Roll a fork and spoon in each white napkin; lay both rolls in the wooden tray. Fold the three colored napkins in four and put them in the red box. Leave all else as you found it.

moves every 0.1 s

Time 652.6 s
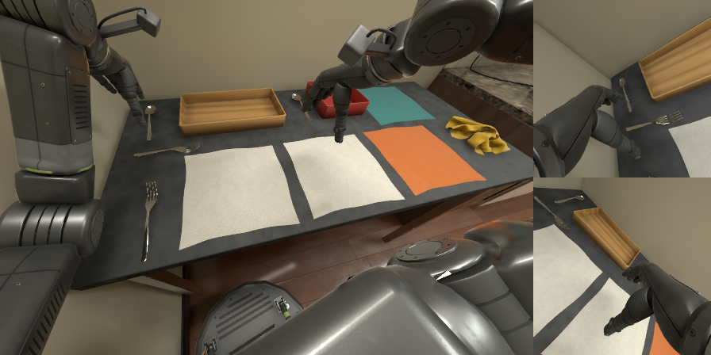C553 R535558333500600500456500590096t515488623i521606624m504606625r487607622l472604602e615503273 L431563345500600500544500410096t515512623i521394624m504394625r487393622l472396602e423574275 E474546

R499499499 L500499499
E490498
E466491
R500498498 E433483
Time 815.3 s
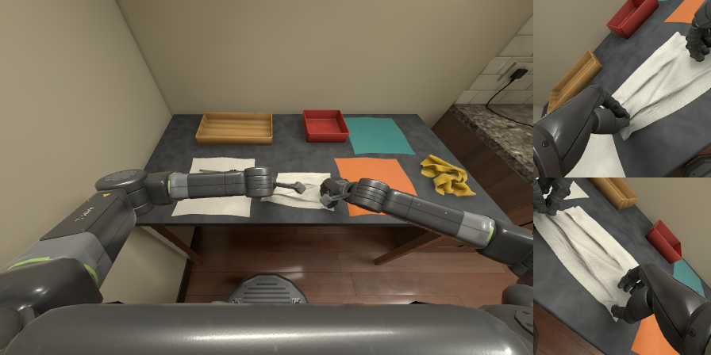C553 R557644332499600500482500598036t515522625i521572626m504572625r488572622l472574609e627583265 L505637337500600500483500401000t515459625i521449626m508452626r487453622l473451609e421589304 E500553

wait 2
R499499499
R499500499
R499502499
R499503499
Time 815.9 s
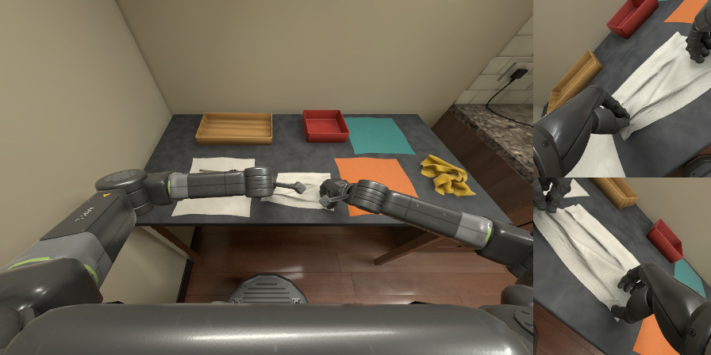C553 R557645332499600500482499598036t515522625i521572626m504572625r488572622l472574609e627584265 L505637337500600500483500401000t515459625i521449626m508451626r487453622l473451609e421589304 E500553

R499503499
R499504499
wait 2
R500503499
Rt501500500
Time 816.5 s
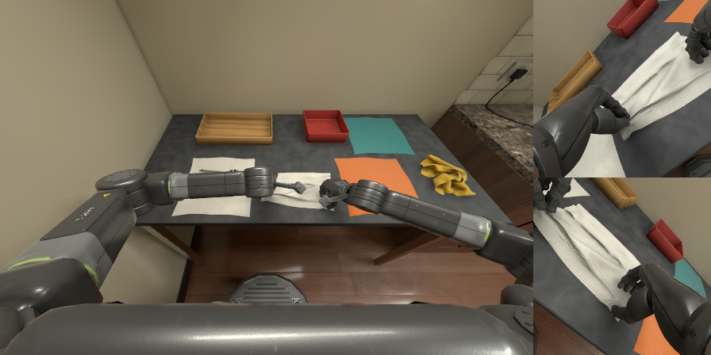C553 R557645332499600500482500598036t515522624i521572626m504572625r488572622l472574609e627584265 L505637337500600500483500401000t515459625i521449626m508451626r487453622l473451609e421589304 E500553

hold
Ri500501499
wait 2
Rt500505500i500497500m500495500r500495500l500495500
hold
Rm500495500r500495500l500495500
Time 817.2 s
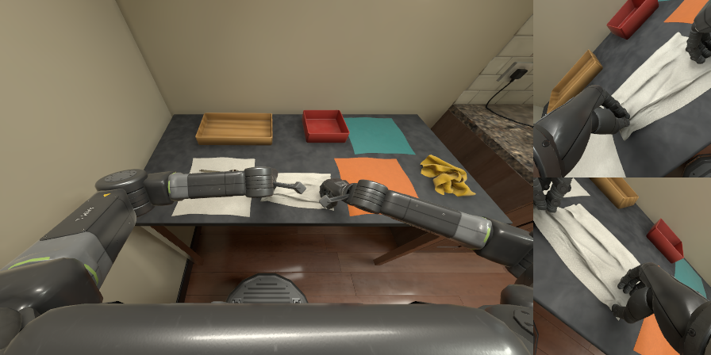C553 R557645332499600500482500598031t515523624i521570625m504569625r488569622l472571609e627584265 L505637337500600500483500401000t515459625i521449626m508451626r487453622l473451609e421589304 E500553

Rt500505500i500497501m500495500r500495500l500495500
Ri500497501m500495500r500495500l500495500
Rt501505500i500496500m500495500r500495500l500495500
R499503500t501505500i500494500m500495500r500495500l501495500
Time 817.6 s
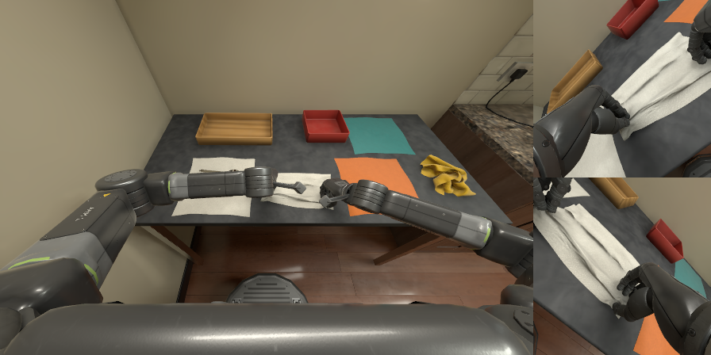C553 R557645332499600501482499598023t514527625i521567626m504563625r488563622l472565609e627584265 L505637337500600500483500401000t515459625i521449626m508451626r487453622l473451609e421589304 E500553

Rt501505500i500494500m500495500r500495500l501495500
Rt500506500i500494500m500495500r500495500l500495500
R500503499t500506500i500493500m500495500r500494500l500495500
Rt500506500i500493500m500495500r500494500l500495500
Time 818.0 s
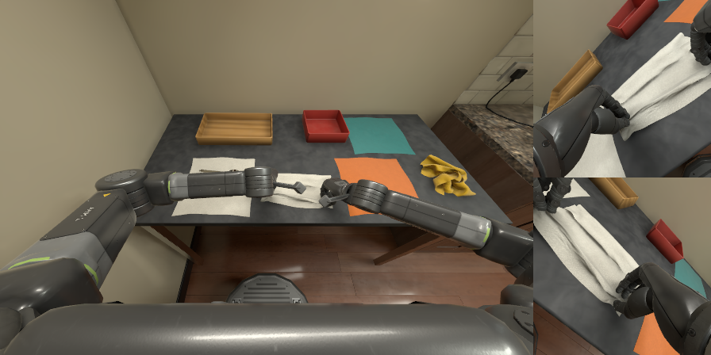C553 R557645332499600501482499598012t515532625i521560626m504556625r487556622l472558609e627584265 L505637337500600500483500401000t515459625i521449626m508451626r487453622l473451609e421589304 E500553

Rt500506500i500493500m500495500r500494500l500495500
Rt500506500i500493500m500494500r500494500l500495500
Rt500506500i500492499m500494500r500495500l500495500
Rt500507499i500493498m500495499l500496500
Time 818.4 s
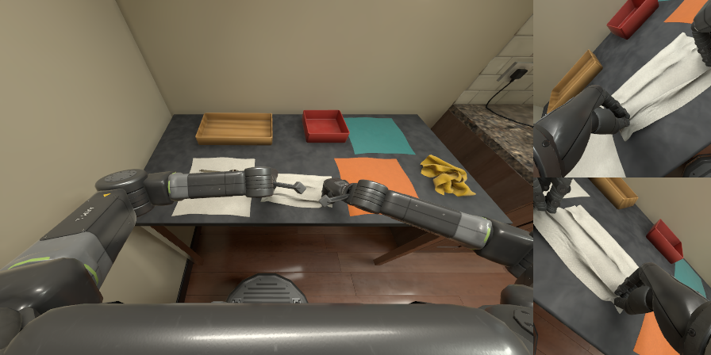C553 R557645332499600501482499598000t515538625i522551626m504550626r487548622l472551609e627584265 L505637337500600500483500401000t515459625i521449626m508451626r487453622l473451609e421589304 E500553

R500503499t500507499i500496498m500498499
Rt502517494i499491496m501495497
Rt503530487i498484493m501491496
Rt505539479i497479490m501488494
Rm501489494
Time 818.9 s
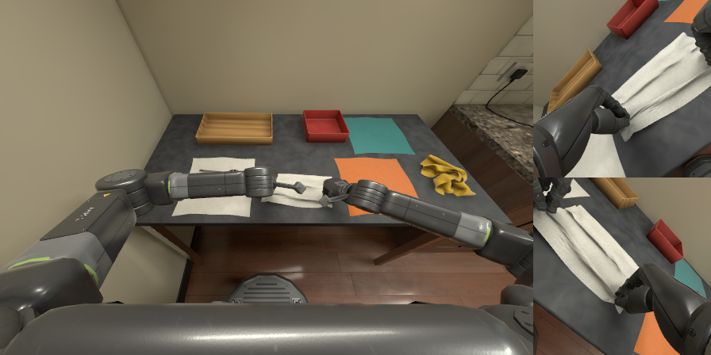C553 R557645332499600501482499598000t514538625i520550625m504549626r487547622l472549609e627584265 L505637337500600500483500401000t515459625i521449626m508451626r487453622l473451609e421589304 E500553

Rt506539480
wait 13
R499500500 L499499501
R499498501 L499498501
R499495502 L499498502
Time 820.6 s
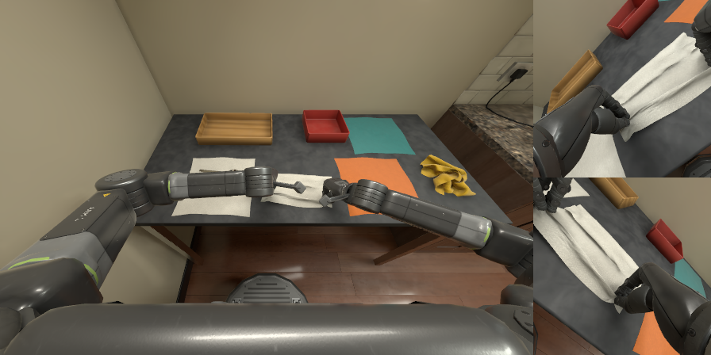C553 R557645332500600500482500598000t515539625i521550625m506549626r487547622l472549609e627584265 L505637337500600500483500401000t515459625i521449626m508451626r487453622l473451609e421589304 E500553

R499492503 L499497501
R499490503 L499497501
R499489503 L499497501
R499488503 L499497501
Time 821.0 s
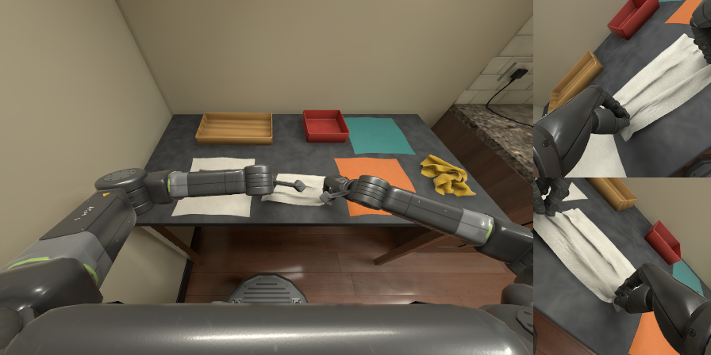C553 R557642334500600500482499598000t515539625i521550625m506549626r487547622l472549609e627583266 L505636338500600500483500401000t515459625i521449626m508451626r487453622l473451609e421588304 E500553

R499488503 L499497502
R500488503 L499497502
R500489503 L499497502
R499490503 L499497501
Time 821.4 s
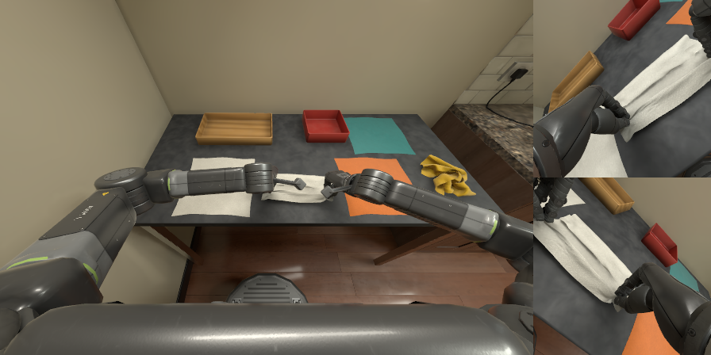C553 R557638335499600500482499598000t515539625i521550625m506549626r487547622l472549609e627581267 L505635338500600500483500401000t515459625i521449626m508451626r487453622l473451609e421588304 E500553

R499491503 L499497501
R499491502 L499497501
R499492502
L499498500
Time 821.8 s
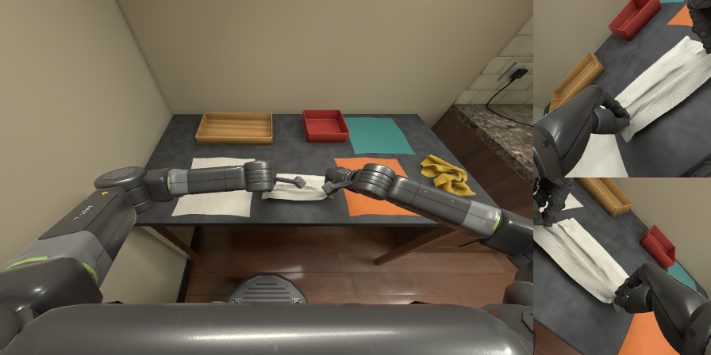C553 R557635336499600500482499598000t515539625i521550625m506549626r487547622l472549609e627580267 L505635339500600500483500401000t515459625i521449626m508451626r487453622l473451609e421587304 E500553

hold
hold
hold
R499497501499500499500 L499497501
R499494503 L499495502499500500500
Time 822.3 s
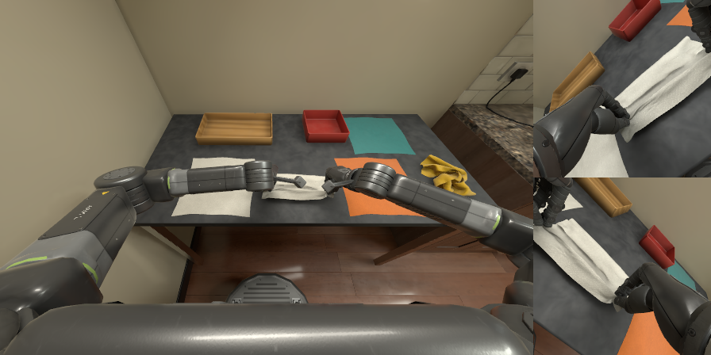C553 R557634337500600500482500598000t515539625i521550626m506549626r487547622l472549609e627580268 L505634340500600500483500401000t515459625i521449626m508451626r487453622l473451609e421587305 E500553

R499492504498500500500 L499493504498500500500
R499492504 L499494504e500492504
R499493505498500500500 L499494505498500500500e500493503
R499493505498500500500 L498494505498500500500e500495502
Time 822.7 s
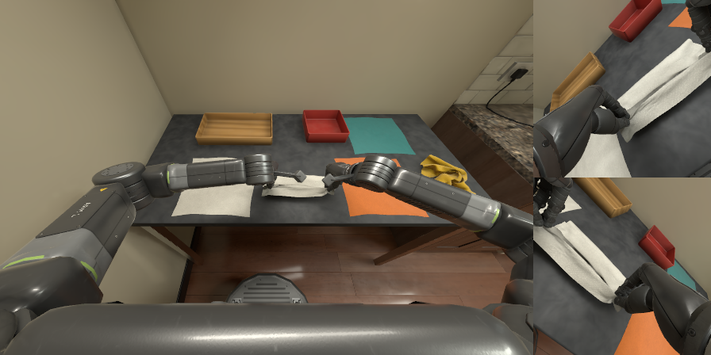C553 R557632339500600497482502598000t515539625i521550626m506549626r487547622l472549609e626580270 L505632341500600497483497402000t515459625i521449626m508451626r487453622l473451609e422585306 E500553

R500493506498500500500 L498494506498500500500e501496502
R499494506497500500500 L499495506498500499500
R499494507497500500500 L499495507497500499500
R499495508497500500500 L499496508497500500500
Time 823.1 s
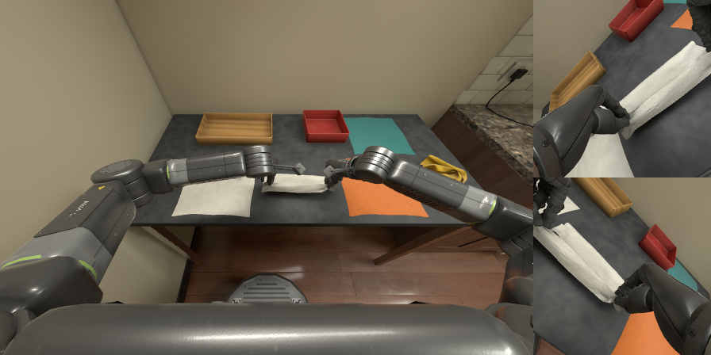C553 R557630341500600494482506598000t515539625i521550626m506549626r487547622l472549609e625579273 L505631344500600495483495402000t515459625i521449626m508451626r487453622l473451609e422584307 E500553

R499496508497500499500 L499496509497500500500
R499496510496500499500 L499497509496500500500
R499495511496500500500 L499497510496500500500
R499496511496500500500 L499497511496500500500
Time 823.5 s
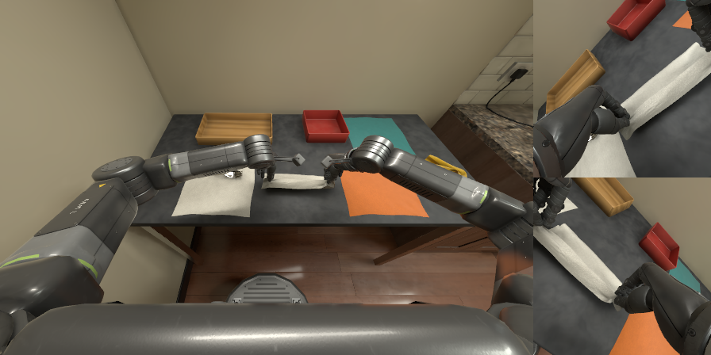C553 R557629345500599488482511598000t515539625i521550626m506549626r487547622l472549609e622579276 L505630348500599489483489402000t515459625i521449626m508451626r487453622l473451609e423582308 E500553

R499496512496500500500 L499498512496500500500
R499497512496500500500 L499498512495500499500
R500498512496500500500 L499499512496500499500
R499500511496500500500 L499500511496500500500
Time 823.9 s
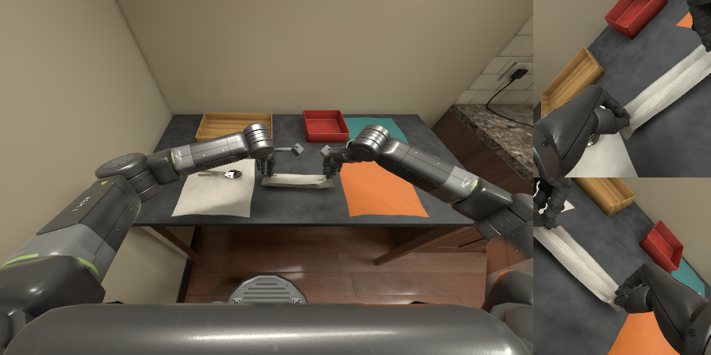C553 R557628349500599483482516597000t515539625i521550626m506549626r487547622l472549609e619579281 L505629352500599483483483403000t515459625i521448626m508451626r487453622l473451609e425581309 E500553

R499502511496500500500 L499502510496500500500
R499503511496500500500 L499502511496500500500
R499504511496500500500 L499503510497500500500
R499504511497500499500 L499504510497500500500
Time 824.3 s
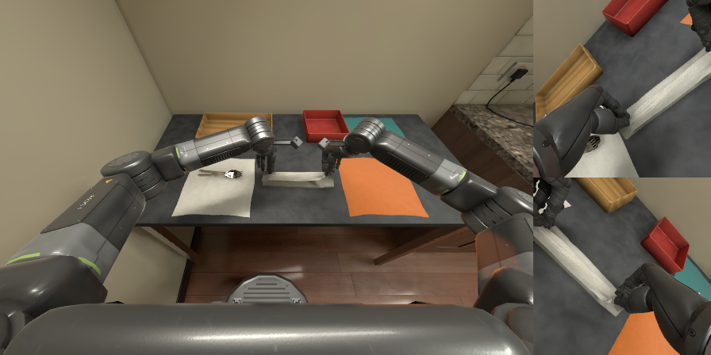C553 R557630355500597477482523596000t515539625i521550626m506550626r487547622l472549609e616580285 L505631357500597477483477404000t515459625i521448626m508451626r487453622l473451609e428580309 E500553

R499505510497500499500 L498505509497500500500
R499505509497500500500 L498505508497500500500
R499504508498500500500 L499504507497500500500
R499504507498500500500 L499504506
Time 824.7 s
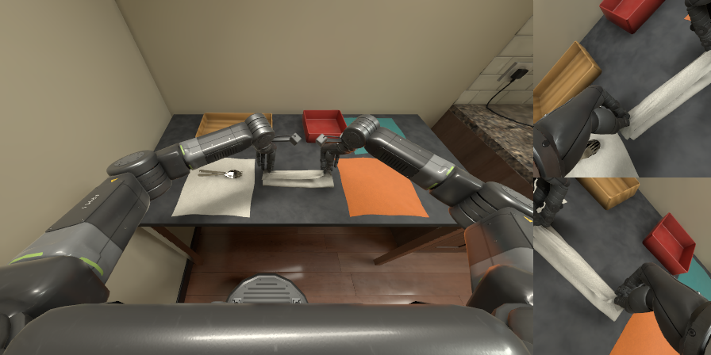C553 R557632358500596473482527595000t515539625i521550626m506550626r487547622l472549609e613581288 L505633360500596473483473405000t515459625i521448626m508451626r487453622l473451609e431580310 E500553

R499504506 L499504505499500500500
R499505505499500500500 L499504504
R499505505 L499504504499499500500
R499505505499500500500 L499504504
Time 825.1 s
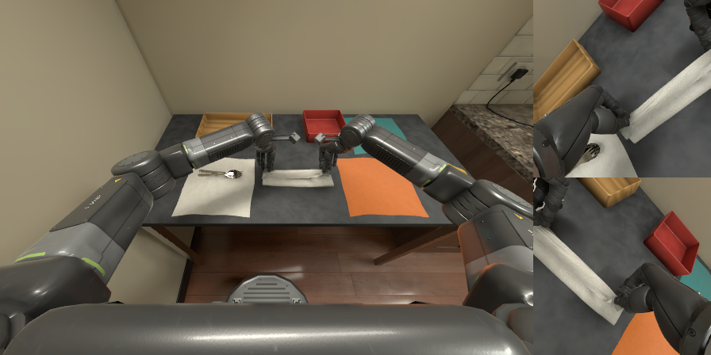C553 R557634361500596471482528594000t515539625i521550626m506550626r487547622l472549609e610582290 L505635363500596471483472406000t515459625i521448626m508451626r487453622l473451609e433581310 E500553

R499505504e496499505 L499504504499500500500
R499505504 L499504503e504498502
R499505503499500500500 L499503503499500500500
R499503503 L499502502
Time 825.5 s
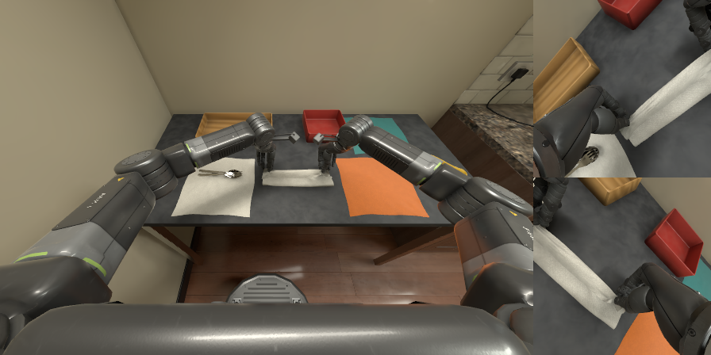C553 R557636363500595470482529594000t515539625i521550626m506550626r487547622l472549609e609581291 L504636364500595470483471406000t515459625i521448626m508451626r487453622l473451609e434580310 E500553

L499502501
R499500500
hold
R499499499
hold
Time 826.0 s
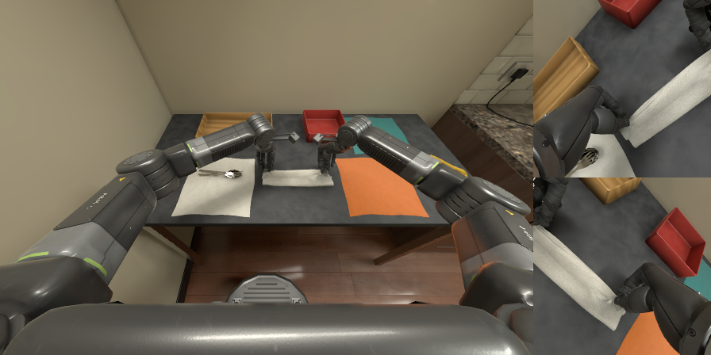C553 R557637363500595469482530594000t515539625i521550626m506550626r487547622l472549609e608582292 L505637365500595470483470406000t515459625i521448626m508451626r487453622l473451609e435580310 E500553

R499499500
R499500502 L499500501
R499501503 L499501502
R499502504 L499502503
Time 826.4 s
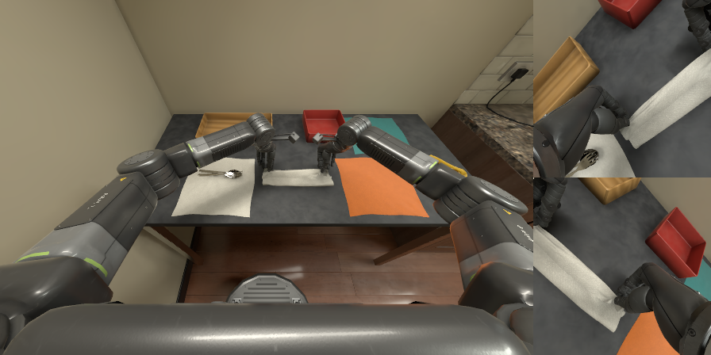C553 R557638364500595469482530594000t515539625i521550626m506550626r487547622l472549609e608582292 L505638365500595470483470406000t515459625i521448626m508451626r487453622l473451609e435581310 E500553

R499502504 L499502503
R499503504 L499503504
R500503503 L499504504
R499504503 L499504503
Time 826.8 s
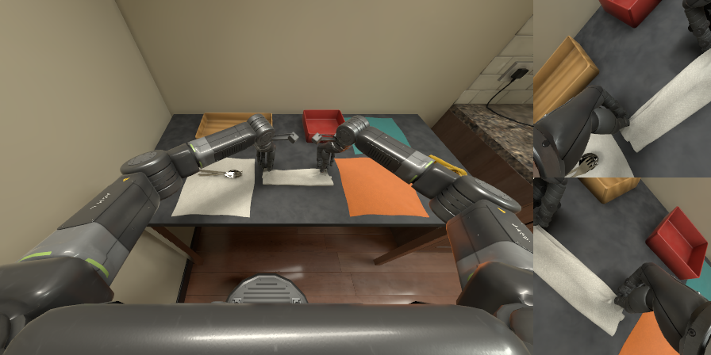C553 R557640366500595469482530594000t515539625i521550626m506550626r487547622l472549609e606582293 L504639367500595469483470406000t515459625i521448626m508451626r487453622l473451609e437581310 E500553

R499504503 L499504502
R499505503 L499505502
R499505502 L499505501
R499505501 L499504500
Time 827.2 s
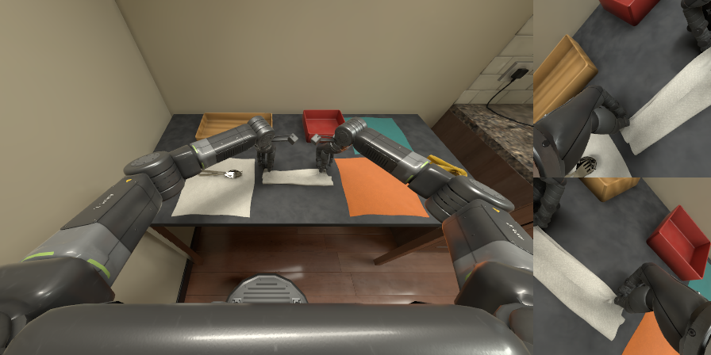C553 R557642368500595469482530594000t515539625i521550626m506550626r487547622l472549609e605583294 L505642368500595469483470406000t515459625i521448626m508451626r487453622l473451609e438582310 E500553

R499504500 L499504500
R499503500 L499504500
R499502500 L499503500
hold
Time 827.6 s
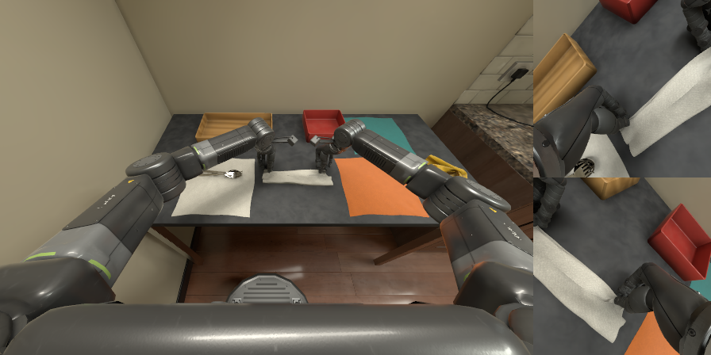C553 R557644368500595469482530594000t515539625i521550626m506550626r487547622l472549609e604584294 L505644369500595470483470406000t515459625i521448626m508451626r487453622l473451609e439583310 E500553

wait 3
Rt505537481i497479490 L499498499t505463480
R500497499t503528487i498486494m498493495r500504500l500503500 L499497499t503473487i499515494m497506496r500496500l499496500
R500496499t501508496i499501499m498504498r500507499l499509501 Lt501493496i500499499m497496498r500489501l498488501
R499496499t501493499i501512501m499513500r500511500l500514500 L499497499t500508499i499493499m498489499r500487501l499486501
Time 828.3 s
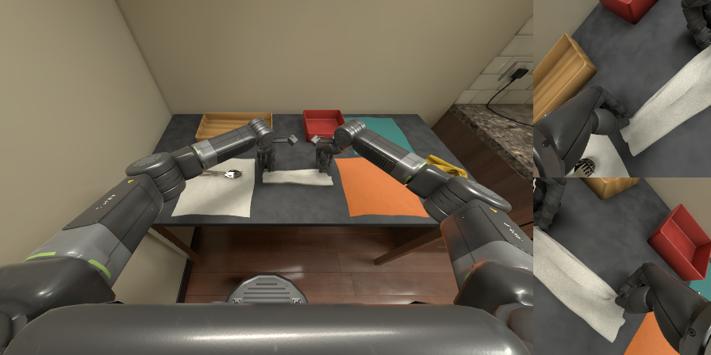C553 R557643368500595469482530594000t514541624i519554626m504553625r487552621l471555610e604584294 L505643369500595470483470406000t515458624i523448626m505447626r487446622l471443610e439582310 E500553

R499497499t502490500i503511499m500513500r500513500l500512500 L499497499t499512499i496488499m498488499r501491499l500492500
R499496499t501489501i502510499m500510500l501506499 L499496499t500513501i498488499m499490500r500493499l501495499
R499496499t500495501i500503500m500503500l501503500 L499496499t500506500i499493500m499496500l501497499
R499496499t500499500r500501500 Lt500501500i500499500
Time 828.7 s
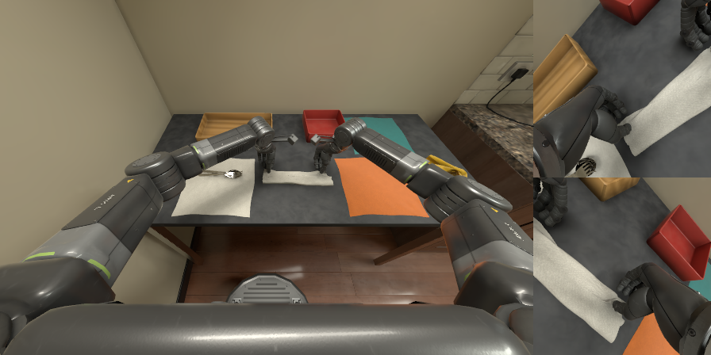C553 R557642368500595469482530594019t515530625i521564626m504564625r487563622l472565609e604584294 L505642369500595470483470406019t515470624i521436625m504436625r487437622l472436609e439582310 E500553

R499497499m500499500 L499497499t500499500i500501501m500501500
R499496499m500499500 L499497499l500499500
Li500501500
hold
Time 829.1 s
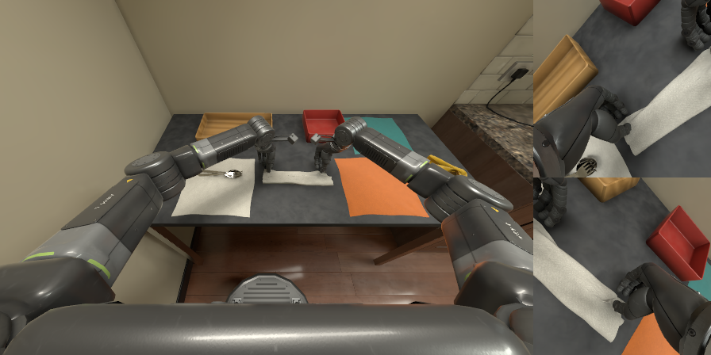C553 R557642368500595469482530594017t515531624i521563626m504563625r487563622l473565609e604583294 L505642369500595470483470406017t515469624i521437625m504437625r487437622l472435609e438582310 E500553

hold
R500494499 L499494498
R500490498502500499500 L499489498501500500500
R500487497 L499486497502500500500
R501487496503500500500 L499487496503500500500
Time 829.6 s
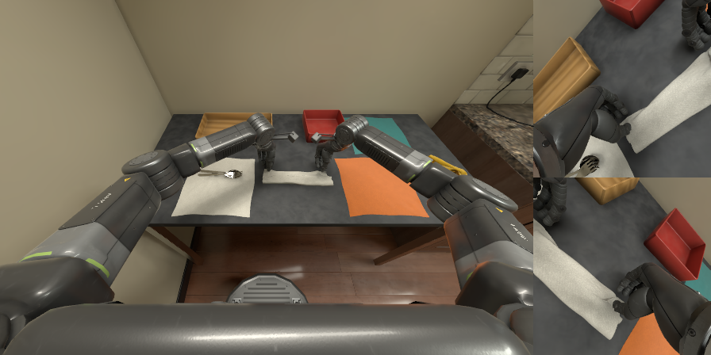C553 R557639368500596471482529594017t515531624i521563626m504563625r487563622l473565609e606582293 L504639368500596471483471406017t515469624i521438625m504437625r487437622l472435609e437581310 E500553

R501488495503500500500 L500489494503500499500
R502490492503500500500 L499490491
R502492489 L499493488502500500500
R501494487502500500500 L499494485502500500500
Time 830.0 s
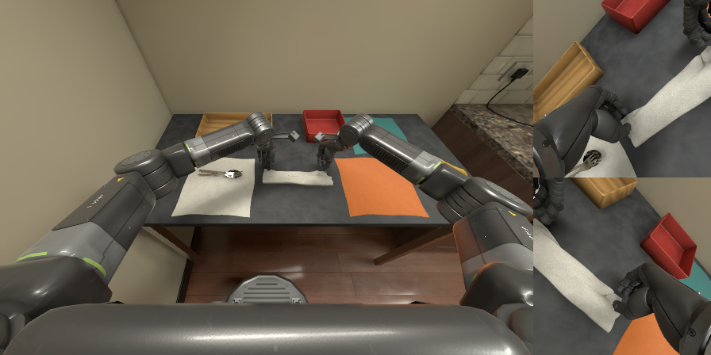C553 R558635365500597474482525595017t515531624i521563626m504563625r487563622l473565609e609581291 L505635366500597474483474405017t515469624i521438625m504437625r487437622l472435609e434580310 E500553

R501496486 L499496484502500500500
R501497486 L499497486e492499499
L500498491
R500498496 L499498496
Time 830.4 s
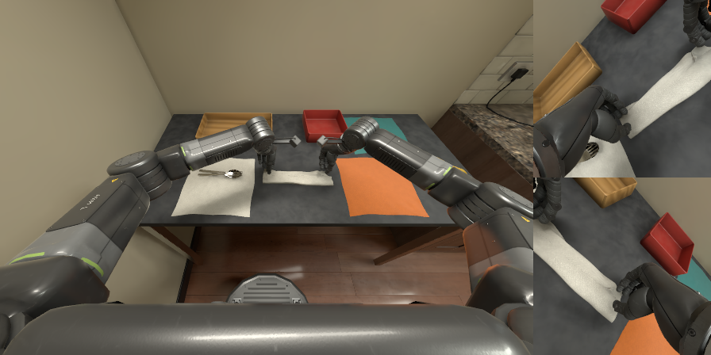C553 R559634361500597476482524595017t515531624i521563626m504563625r487563622l473565609e613581288 L505635361500597476483476404017t515469624i521438625m504437625r487437622l472435609e431580310 E500553

hold
hold
hold
R498503499501500500500 L501504498
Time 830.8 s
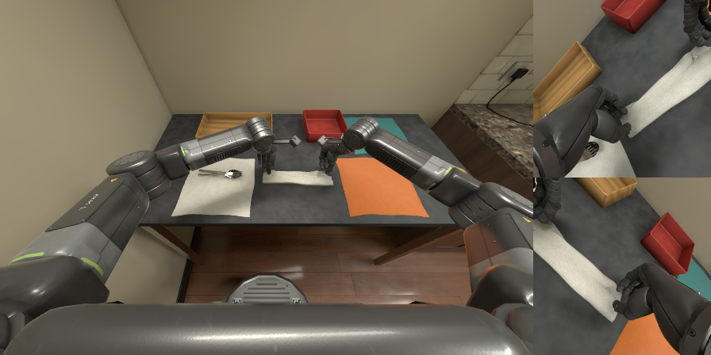C553 R559634361500597475482524595017t515531624i521563626m504563625r487563622l473565609e613581288 L505634361500597476483476404017t515469624i521438625m504437625r487437622l472435609e430580310 E500553

R497508498 L502508497
R496511497 L503511496
R496510497 L502509497
R496506498 L501506498
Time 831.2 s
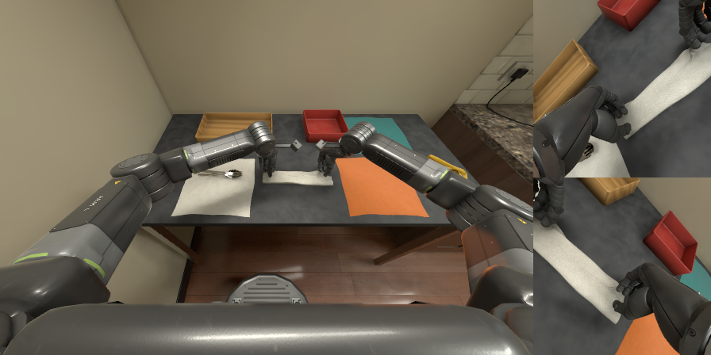C553 R558638361500597476482524596017t515531624i521563626m504563625r487563622l473565609e612583287 L506638360500597476483476404017t515469624i521438625m504437625r487437622l472435609e432582309 E500553

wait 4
R499499499
L499499499
R499500499 L499500499
hold
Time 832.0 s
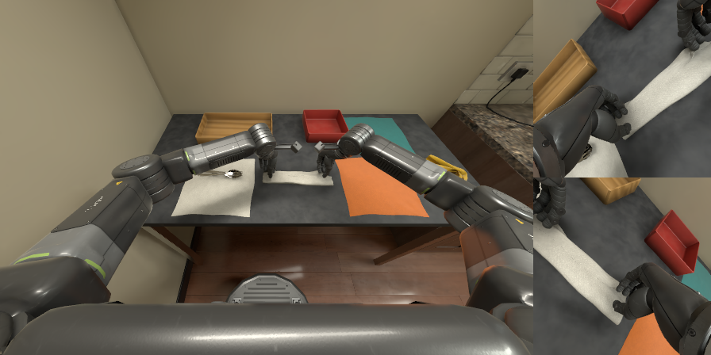C553 R558639361500597476482523596017t515531624i521563626m504563625r487563622l473565609e612583287 L506639360500597476483476404017t515469624i521438625m504437625r487437622l472435609e432583309 E500553

R499500499 L499500498
hold
R499500498 L499500499
L499500499
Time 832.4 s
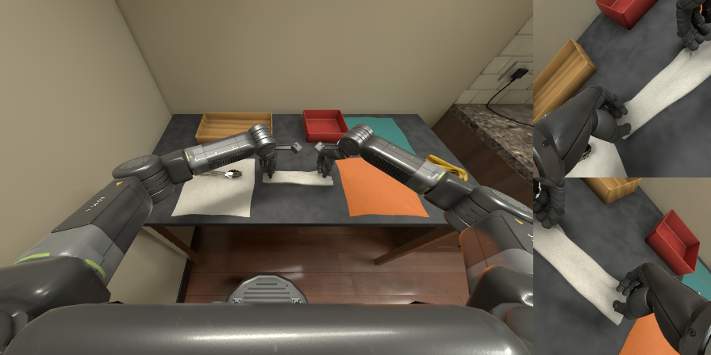C553 R558640361500597476482523596017t515531624i521563626m504563625r487563622l473565609e612584287 L506639360500597476483476404017t515469624i521438625m504437625r487437622l472435609e432583309 E500553

R500500499 L499500499
R500500499
L499500499
hold
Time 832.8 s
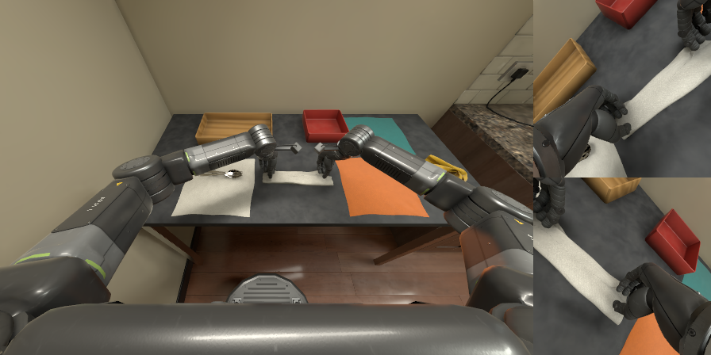C553 R558640360500597476482523596017t515531624i521563626m504563625r487563622l473565609e612584287 L506640360500597476483476404017t515469624i521438625m504437625r487437622l472435609e432583309 E500553

R499499499
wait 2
R499500499 L499499499
R499501499 L499501499
R499502499 L499502499
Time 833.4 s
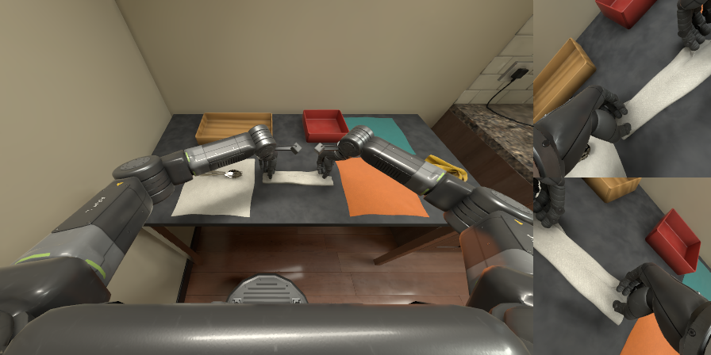C553 R558641360500597476482523596017t515531624i521563626m504563625r487563622l473565609e612584287 L506640360500597476483476404017t515469624i521438625m504437625r487437622l472435609e432583309 E500553

R499502499 L499503499
R499502499 L499503500
R499503499 L499503500
R499503499 L499503499
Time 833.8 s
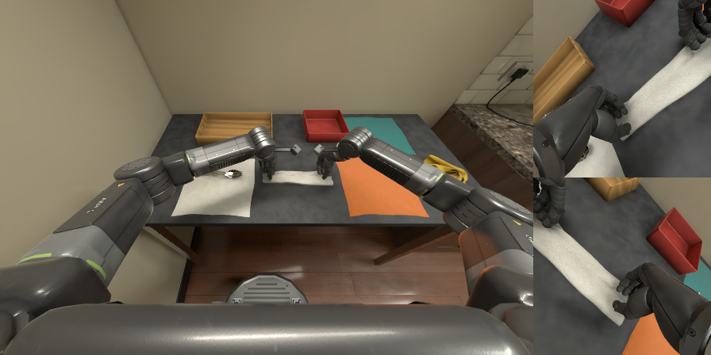C553 R558642360500597476482523596017t515531624i521563626m504563625r487563622l473565609e611585287 L506642360500597476483476404017t515469624i521438625m504437625r487437622l472435609e432584309 E500553

R499503499 L499503499
L499503499
hold
hold
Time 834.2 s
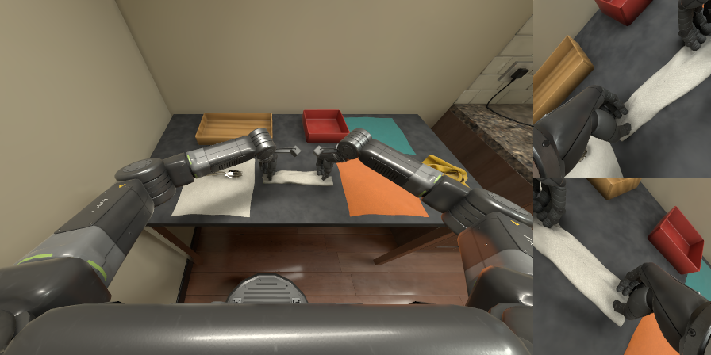C553 R558643360500597476482524596017t515531624i521563626m504563625r487563622l473565609e611585287 L506643360500597476483476404017t515469624i521438625m504437625r487437622l472435609e432585308 E500553

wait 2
R499499499
R499500499
Li501499501
R499500499 L499500499
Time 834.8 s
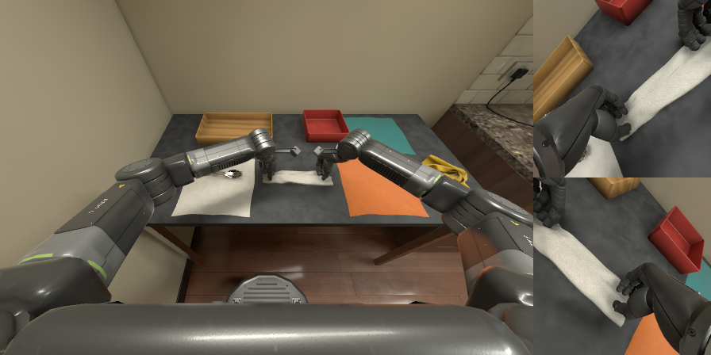C553 R558643360500597476482523596017t515531624i521563626m504563625r487563622l473565609e611585287 L506643360500597476483476404017t515469624i521437626m504437625r487437622l472435609e432585308 E500553

hold
hold
hold
R499499500 L499499500
R499500502 L499499502
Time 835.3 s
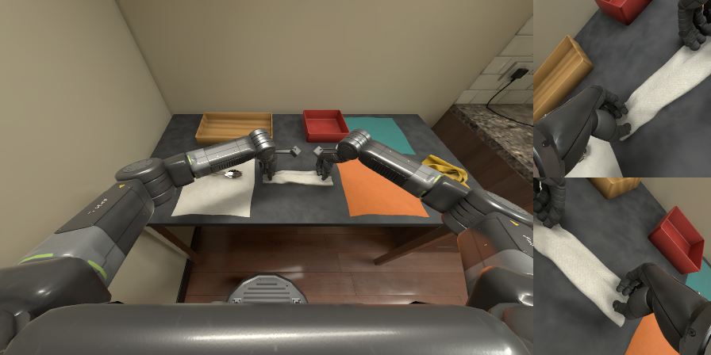C553 R558644360500597476482523596017t515531624i521563626m504563625r487563622l473565609e611585287 L506643360500597476483476404017t515469624i522437626m504437625r487437622l472435609e432585308 E500553

R499500505 L500499505i499500499
R499499506 L500500506
R499499505 L499500506
R499500505i500500499 L498500505
